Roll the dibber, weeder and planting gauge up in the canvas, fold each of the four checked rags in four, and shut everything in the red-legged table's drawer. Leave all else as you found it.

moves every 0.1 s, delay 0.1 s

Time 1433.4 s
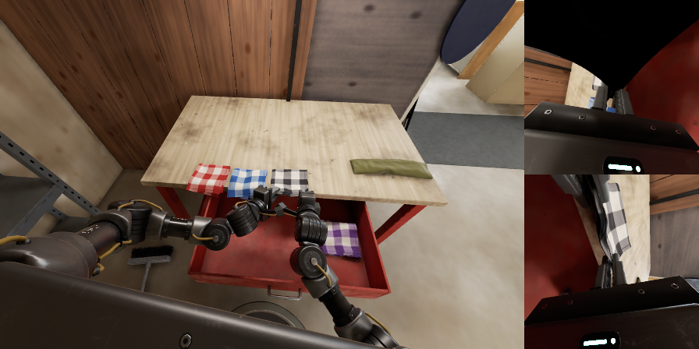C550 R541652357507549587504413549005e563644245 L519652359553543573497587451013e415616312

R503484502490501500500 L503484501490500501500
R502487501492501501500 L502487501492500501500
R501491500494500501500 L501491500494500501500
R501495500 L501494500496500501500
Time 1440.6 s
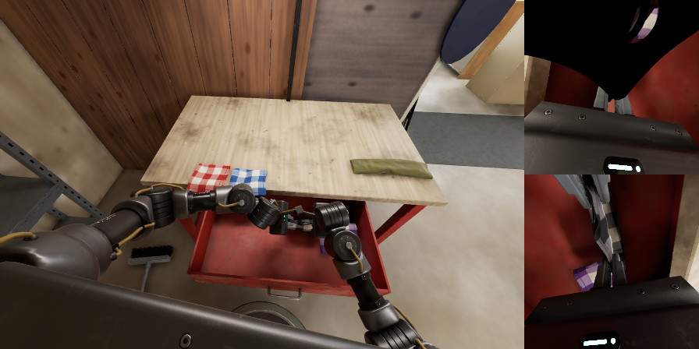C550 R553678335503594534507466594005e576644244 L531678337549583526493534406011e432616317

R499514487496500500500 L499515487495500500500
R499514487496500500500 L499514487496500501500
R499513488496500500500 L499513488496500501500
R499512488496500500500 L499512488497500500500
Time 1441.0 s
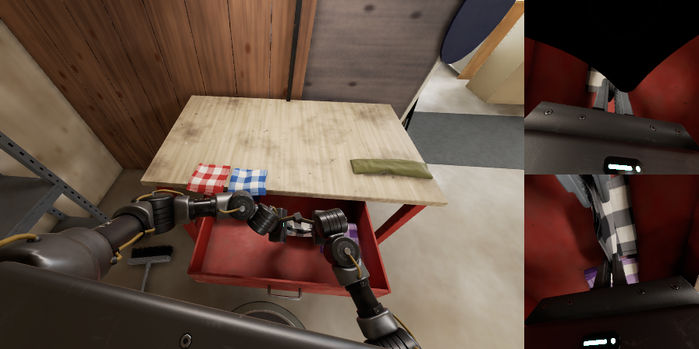C550 R553684329502596528508472596005e574644241 L531684331549585521492528404011e432619315

R499511488496500500500 L499511489497500500500
R499511489496501501500 L499511489497500500500
R499510490 L499510490497500500500e501502498
R499508492498500500500 L499508492497500500500
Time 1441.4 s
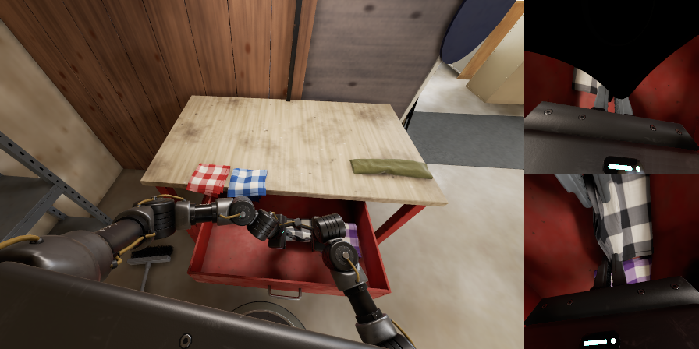C550 R553689325502597523508477597005e573645238 L530689326549586517492523403011e432621313

R499506494 L500506494
R500504496498500500500 L500504496
hold
hold
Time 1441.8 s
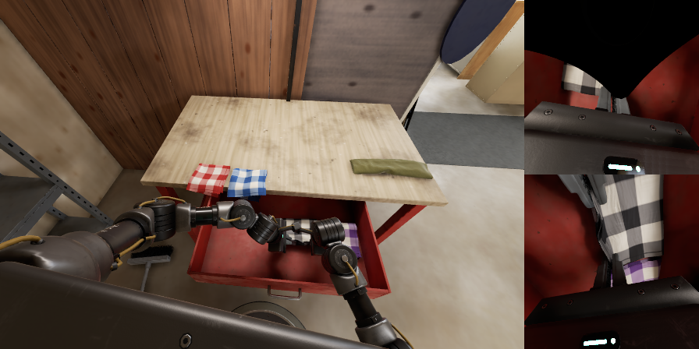C550 R553691322502598521508479597005e573645237 L530691324549586515492521403005e432621312

hold
L500500500499500501500
hold
L500500499500500500500
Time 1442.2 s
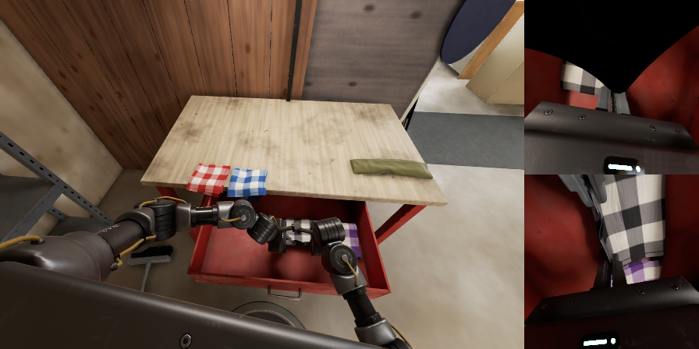C550 R553691322502598520508479598005e573645237 L530691324548587514492521402005e433621312

R499500499
hold
R500500499
hold
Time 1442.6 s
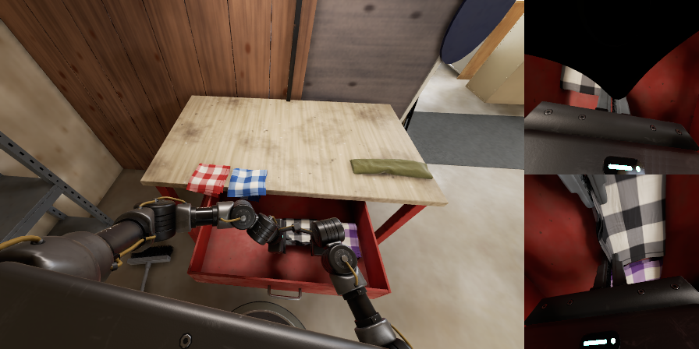C550 R552691322502598520508479598005e573645237 L530691324548586515492521403005e433621312

hold
hold
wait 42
R500500500500500500505 L500500499500500500505
R500500499 L500500498
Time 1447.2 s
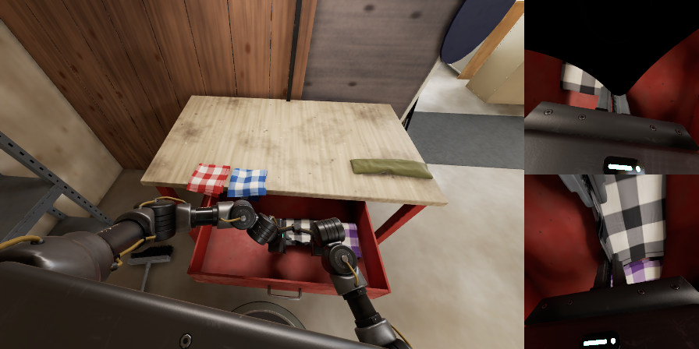C550 R552691322502598520508479598005e573645237 L530691324548586515492521403009e432621312

R500500497500500500513 L500500497500500500509
R500500496 L500500497
R499500496500500500506 L500500496500500500506
R499499496 L499500495
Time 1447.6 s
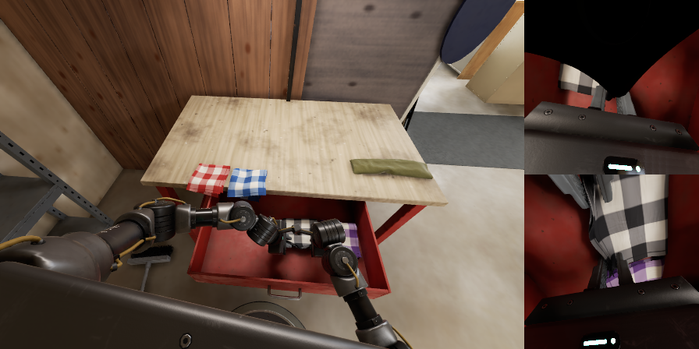C550 R552691321502598520508479598024e573645236 L530691323548586515492521403024e432622312

R500499495500500500506 L499500495500500500506
R500500494 L499500495
R500501493 L500499494
R499500492 L500499492
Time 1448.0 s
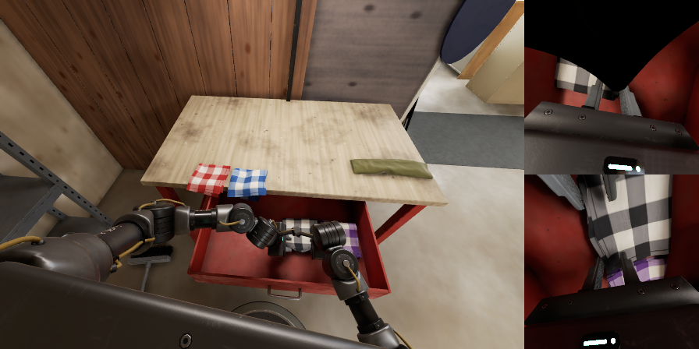C550 R552691319502598520508479598030e574645234 L530691320548586515492521403030e432622311

R499499491 L499499491
R499499489 L499500489
R499499489500500500503 L499499489500500500503
R499497489 L499497489
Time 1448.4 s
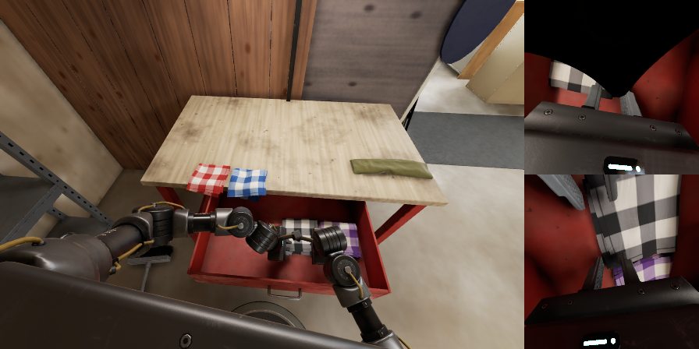C550 R552691314502598521508479597033e576645230 L530691316548586515492521403032e431623309

R499493491 L499493491500500500503
R500488494 L500488494
R500484499502500500506 L500484499501500500504
R501481506504500500500 L500481506504500500500
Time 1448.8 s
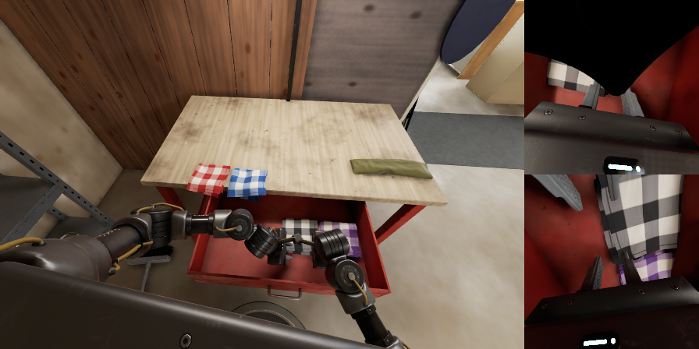C550 R552686312502598522508478597039e578645229 L529686314548586515492522403039e430623309

R502479513506500500505e512498510 L501479513506500499505
R503478520508500499500e515497514 L502478520509500499500
R503478524511500499505e517497515 L502477525511500499505
R503479525511500499500 L502479525511500499500
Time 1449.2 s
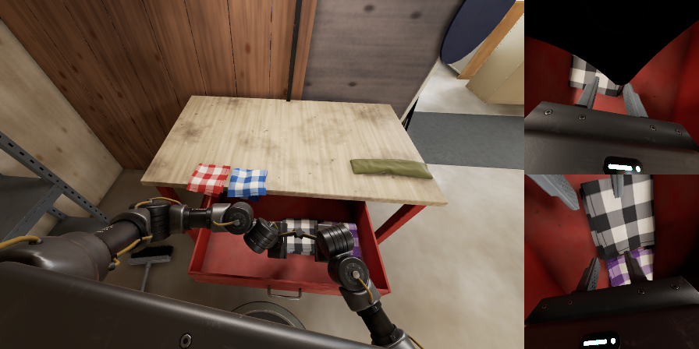C550 R553677319503594533508467594049e584644233 L530677321549583525493533406049e430620313

R503481523510500499500 L502482523510500500500
R503486517508500499500 L502486517507500500500
R502491511505500500500 L501491511505500499500e499493506
R501496505 L500495505
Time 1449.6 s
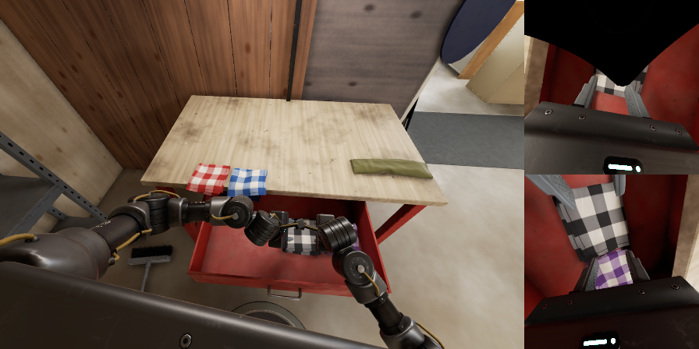C550 R554671326504590543508457590049e589643238 L531671328550580534493543410049e429617316

L499498502501500500500
hold
R500500500
hold
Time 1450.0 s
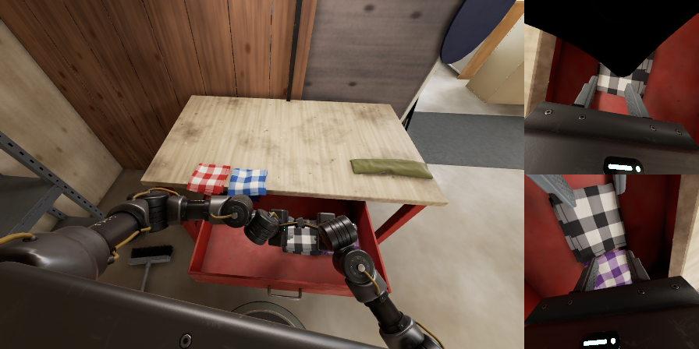C550 R554671327504590543508457590049e588643238 L530671329550579535493544410049e429616316

B500500506
B500500519
R499500500 B500500537
B500500552
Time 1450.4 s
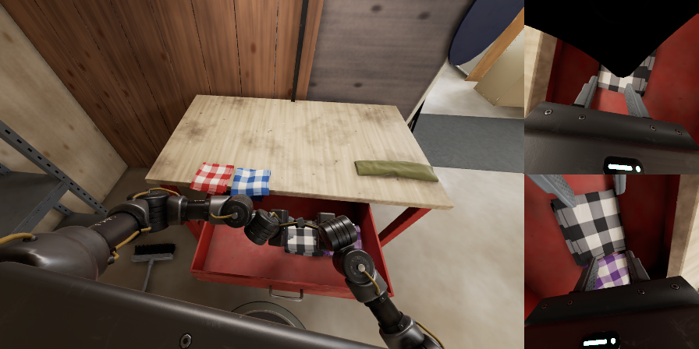C550 R553671327503590543508457590049e588643238 L530671329550579535493544410049e429616317

R498500501 L498500500 B500500561
R499499501501499500500 B500500564
R499499500 B500500561
R500500499500500500500 B500500550
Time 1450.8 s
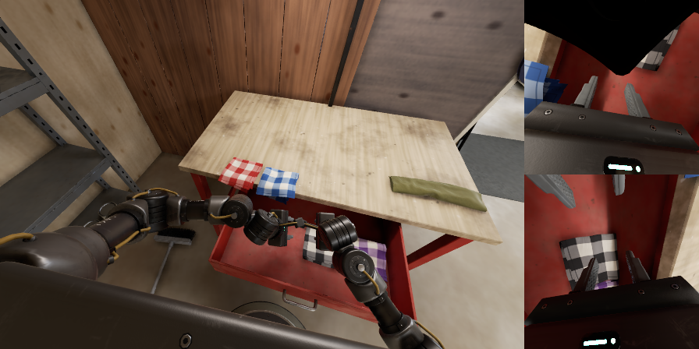C550 R553671327503590544507456589049e589643238 L530671329550579535493544410049e429616316

B500500537
B500500520
R501500499 L501500500
R502500499 L502500500
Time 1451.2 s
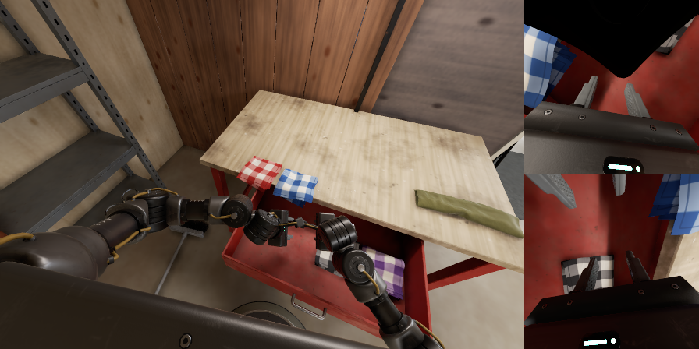C550 R554671327503590544507456590049e589643238 L530671329550579535493544410049e429616316

hold
hold
L499500500
hold
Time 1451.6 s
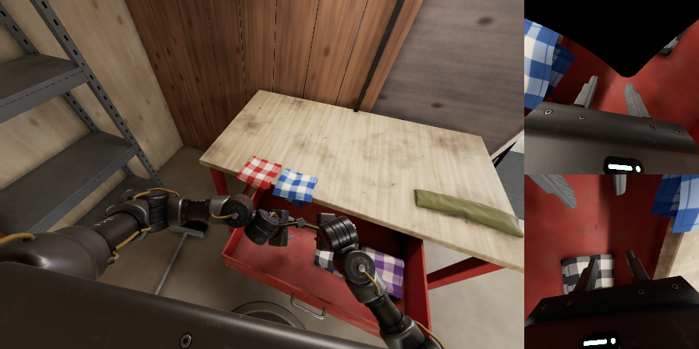C550 R554671327503590544507456590049e588643238 L531671329550579535493544410049e429616316

hold
L500500500
R498500501501500501500 L498499502501501501500
R495499503503501502507 L495499505502502501507
R491499505505502505500 L492498510504503502500
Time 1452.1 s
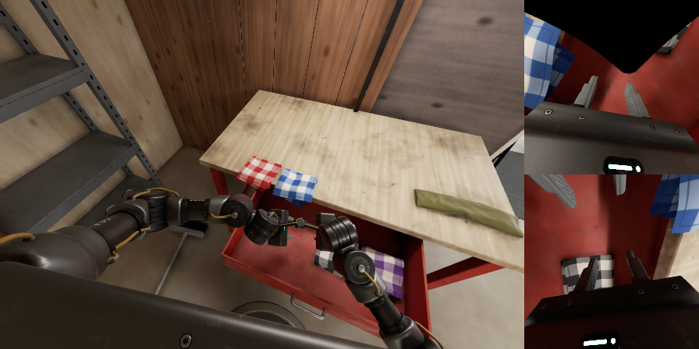C550 R553671328502589545508455589049e588643238 L530671330550579535491545411051e428616317

R488498508507503507514 L488498515506505503512
R483498510509504509500 L485497519508507504500
R480497512511504510507 L481497522509508505507
R480497513512504510500 L481496523511508504500
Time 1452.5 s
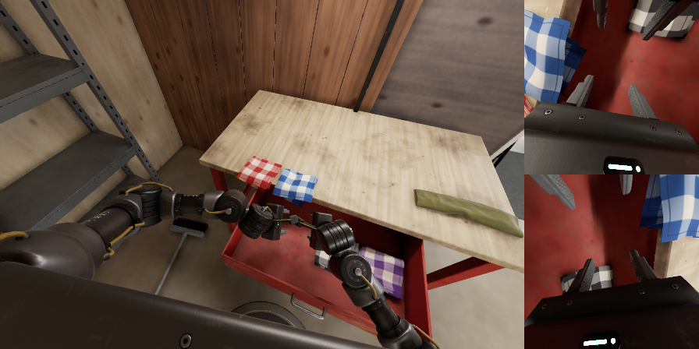C550 R547670332495583556518446582070e587643236 L524670337549578539481553417070e423612320

R482496513512504509505 L483496523512507503504
R486495513513502506500e507498502 L486495520512506502500
R490495513514501503504 L490494519513504500500
R495495512515500500500 L494494515515502497500
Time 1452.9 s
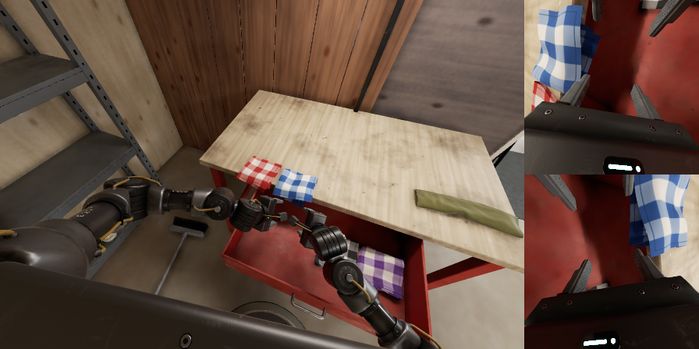C550 R540668337490571570527434570079e589643237 L518668346550572548472566430074e416608320

R498494511516500497504 L496494513516501494505
R500494511517500494500 L498493512516501493500
R501493511517500493504 L498493513517500493503e499509492
R502494511516500493500 L498493513517499493500
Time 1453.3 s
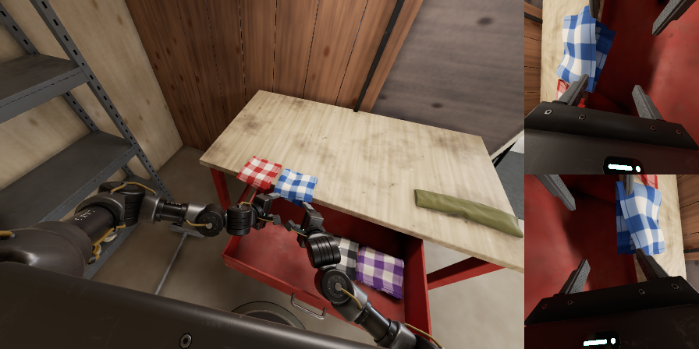C550 R540666342494553585522418553087e590643237 L517665351556555561478582447082e413610317

R502494510515501493503 L499493512516499494500
R501494509513501494500 L499493510514499494500
R500495507511500496500 L499494508512500495500
R500497505508500497500 L499496506509500496500
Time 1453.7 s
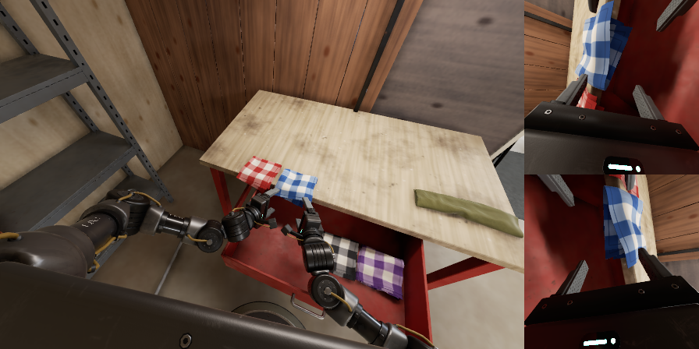C550 R541664346498536593515408536090e587643237 L516663355560538571485592464082e414615313

R501498503505500498500 L500498504505499498503
R500499502503500499500 L500499502502499499500
L500499501
hold
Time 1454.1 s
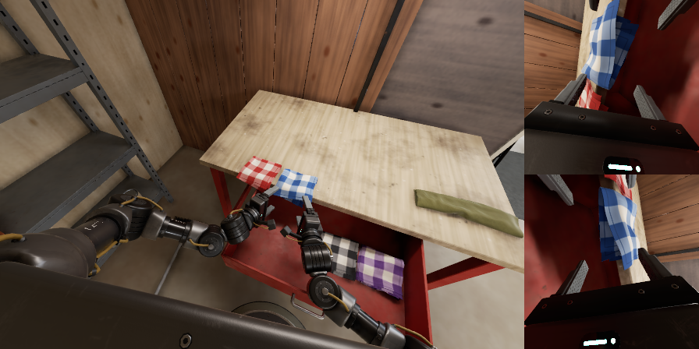C550 R541663347499532595513406531090e587643237 L516662357560533573487594468085e415617312

hold
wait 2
R503499500500500500495
R506497499500500500477
R511495499
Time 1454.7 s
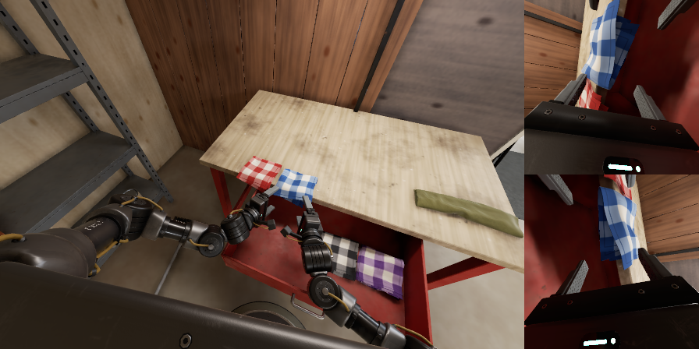C550 R542663347499532595513406531086e588643237 L516662357560533573487594468085e415617312

R514494499500500500467
R515494501
R514494503500500500490
R510495507
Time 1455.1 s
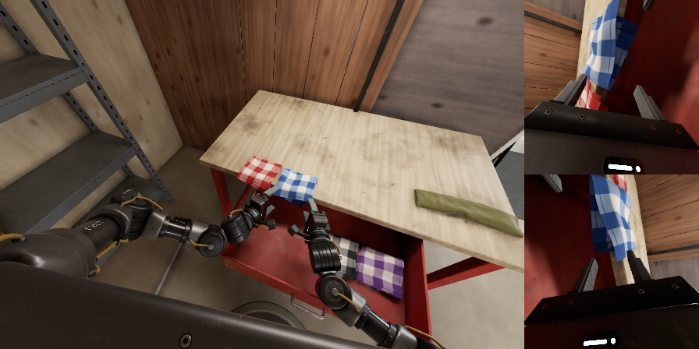C550 R547660347499532595513406532048e593642236 L516662357560533573487594468085e415617312

R507497511500500500496
R504498512
R503498512e503498512
R501498510e502498511
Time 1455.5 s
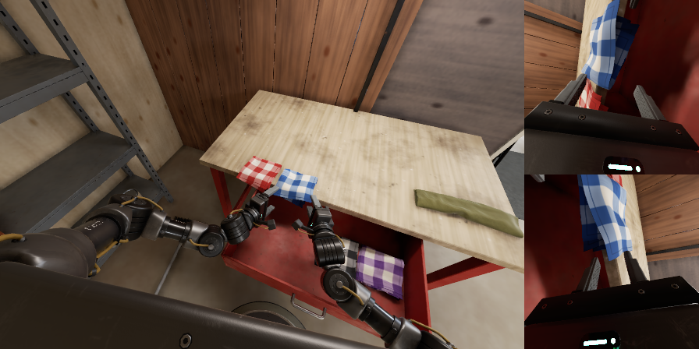C550 R550659351499532595513406531044e595641240 L516662356560533573487594468085e415617312

R501499509500500500496
R500499508
R500499507500500500493
hold
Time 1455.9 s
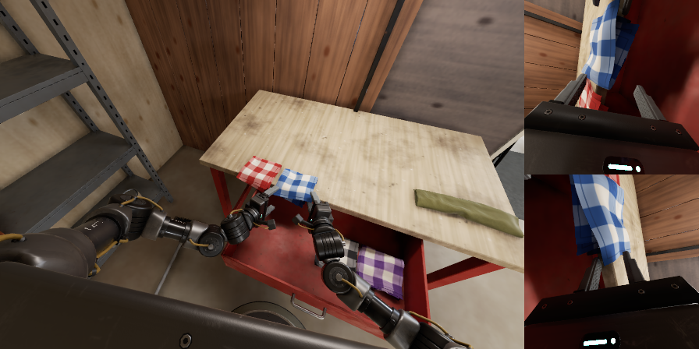C550 R550659355499532595513406531033e595640243 L516662357560533573487594468085e415617312

R499499501500500500493
hold
R500497500500500500493
R500499499
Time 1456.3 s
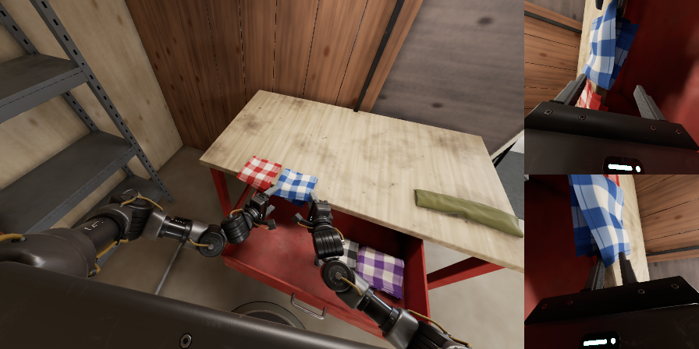C550 R549659355499532595513406532019e594640243 L516662357560533573487594468085e415617312

R500499500500500500493
R500501499
R500501500501500500495
R500502499
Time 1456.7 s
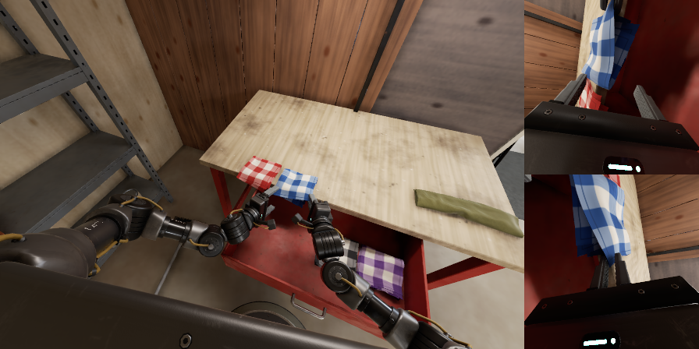C550 R549659354498532595513406532007e594641243 L516662357560533573487594468085e415617312

R500501500501500500495
R500503500
R500505500
hold
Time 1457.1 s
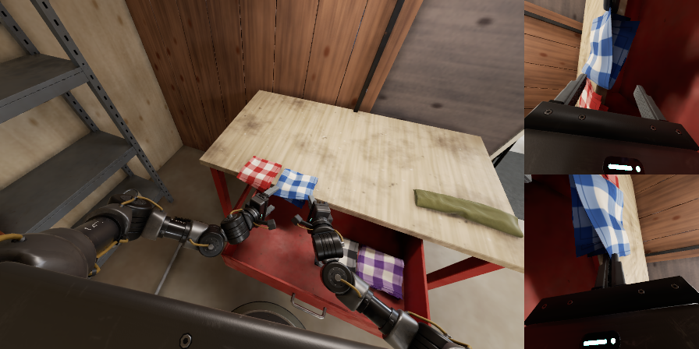C550 R549659355499530595514406530002e594641243 L516662357560533573487594468085e415617313

hold
R500506500
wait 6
R499506499
R499505499
R497503498
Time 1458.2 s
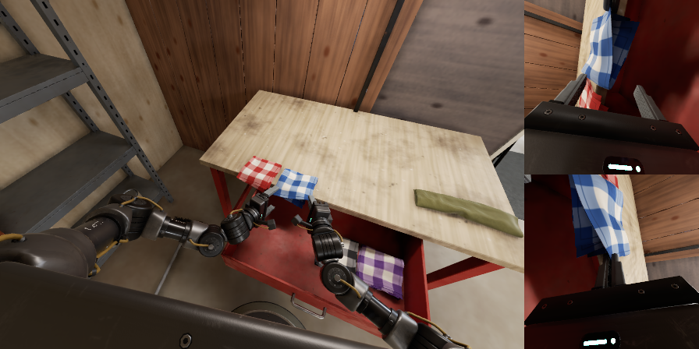C550 R549658355499529596514405529002e594641243 L516662357560533573487594468085e415617312

R496502497
R494502495
R494502495
R493502495
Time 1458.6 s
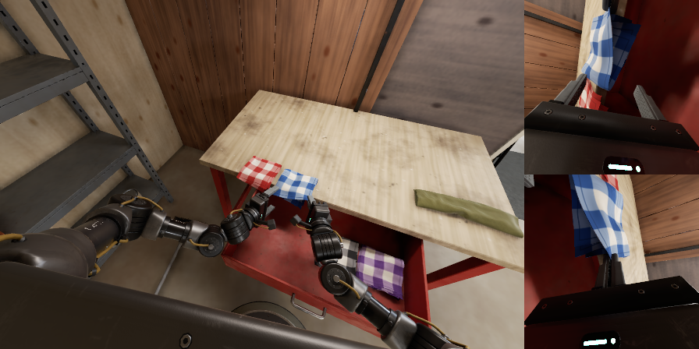C550 R548658353499530595513406530002e593641242 L516662357560533573487594468085e415617312

R492502495
R492502495
R493500496
R493500496
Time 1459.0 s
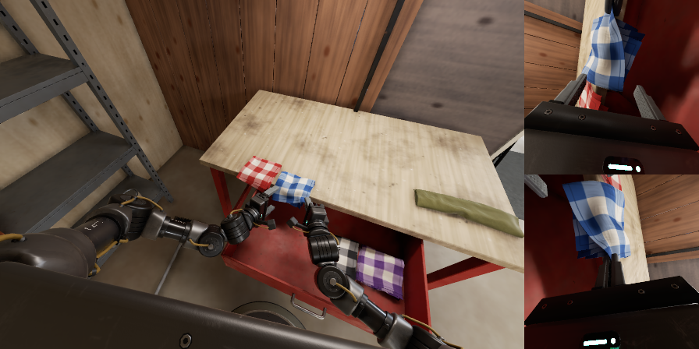C550 R545658351498531595513406531002e590642241 L516662356560533573487594468085e415617312

R493501496
R495501497
R497501498
R498500499
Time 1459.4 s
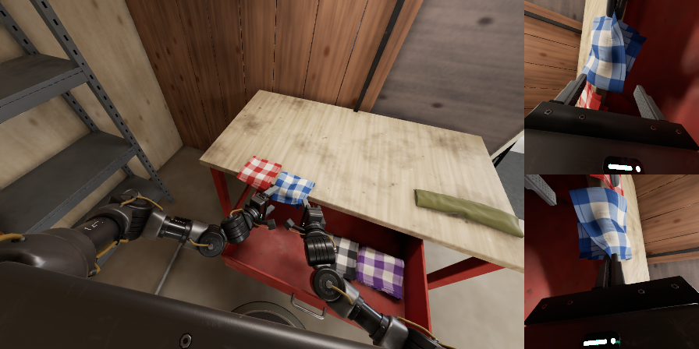C550 R542659350499531595513406531002e588642240 L516662357560533573487594468085e415617312

hold
hold
hold
hold
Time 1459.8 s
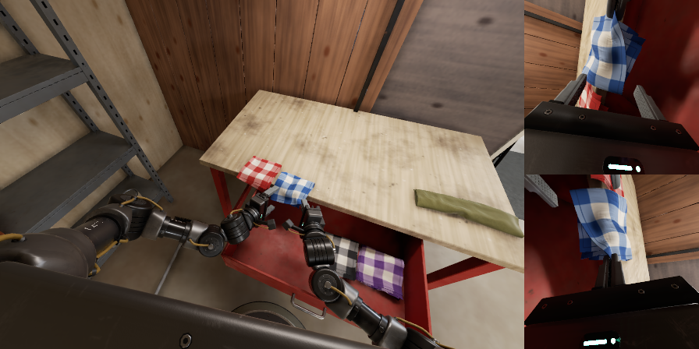C550 R542659350498531595513406531002e588643240 L516662357560533573487594468085e415617312

hold
hold
hold
hold
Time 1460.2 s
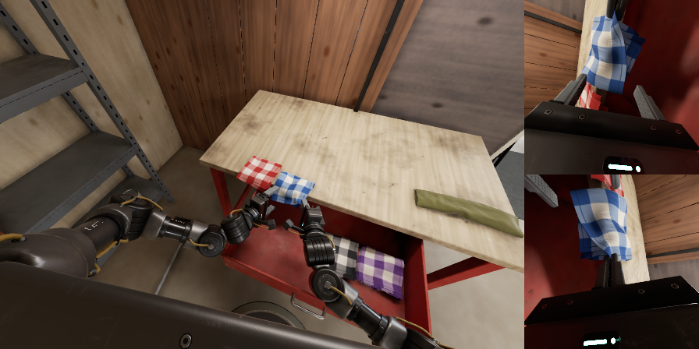C550 R542659350498531595513406531002e588643240 L516662357560533573487594468085e415617312

hold
hold
hold
hold
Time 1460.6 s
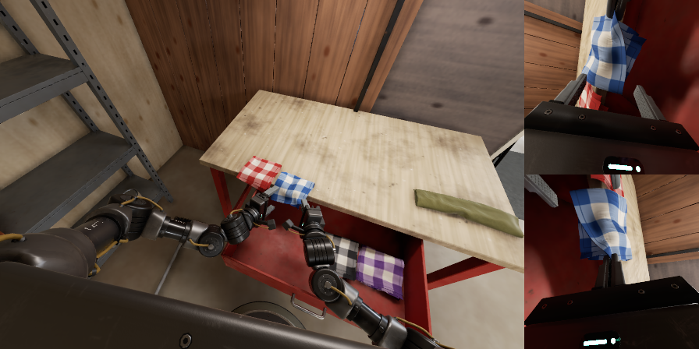C550 R542659350498531595513406531002e588643240 L516662357560533573487594468085e415617312

hold
L501497500499501500497
L501493499496501501478
L500486500492502502500
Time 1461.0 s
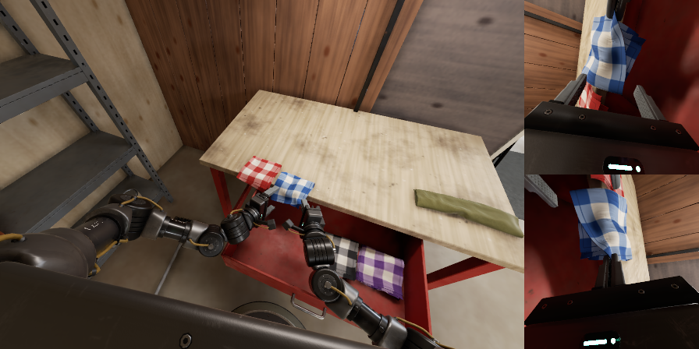C550 R542659350498531595513406531002e588643240 L516661356560534572487594467078e414615313

L501481499489503503473
L502477500487503504500
L504478500486503504482e492462526
L509481504485503504500
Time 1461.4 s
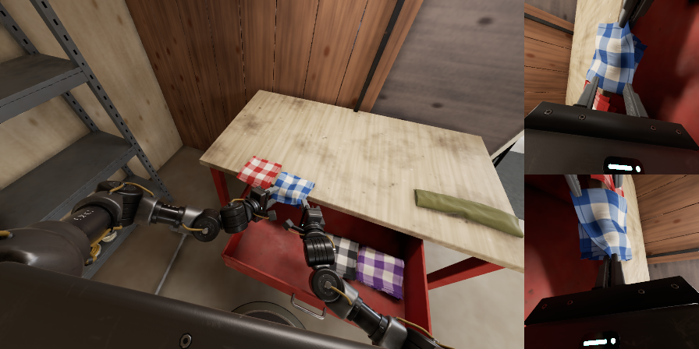C550 R542659350499531595513406531002e588643240 L517654356561547564481587454037e410603322

L514487509485503505490
L520493513486502505500
L523497515486501505489
L525500514486501505500
